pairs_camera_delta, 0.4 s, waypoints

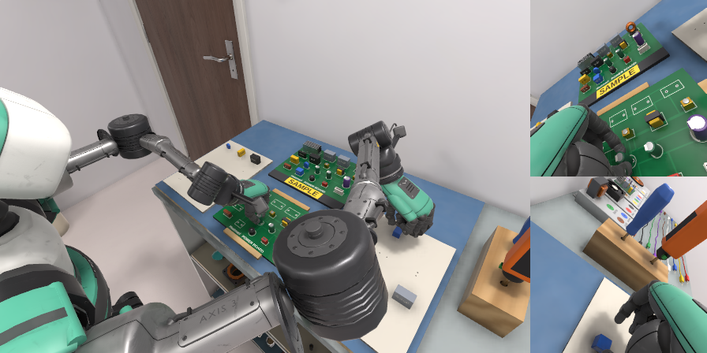R 307 110 585, 10 76 64, 71 40 -58, 21, tips 15 21 124, 15 71 125, 7 44 74, -10 40 66, -21 39 59. L -14 100 666, 10 74 66, -55 59 -59, 2, tips 15 -35 124, 16 -59 125, 6 -45 63, -10 -42 56, -22 -41 51. Base. Camera 551, -10 -76 -64

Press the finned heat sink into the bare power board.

R: position x=+0 y=-1 z=+0 grip=+1 thumb thumb_x=+0 thumb_y=+0 thumb_z=+0 index index_x=+0 index_y=+0 index_z=+0 middle middle_x=+0 middle_y=+0 middle_z=+0 ring ring_x=+0 ring_y=+0 ring_z=+0 little little_x=+0 little_y=+0 little_z=+0 | L: position x=+1 y=+4 z=+4 rotation rx=+0.0 ry=+0.0 rz=+0.1 grip=-1 thumb thumb_x=+1 thumb_y=-13 thumb_z=-4 index index_x=+2 index_y=+11 index_z=-4 middle middle_x=+0 middle_y=+0 middle_z=+0 ring ring_x=+0 ring_y=+0 ring_z=+0 little little_x=+0 little_y=+0 little_z=+1 | base forward=+0 left=+0 turn_left=+0.0
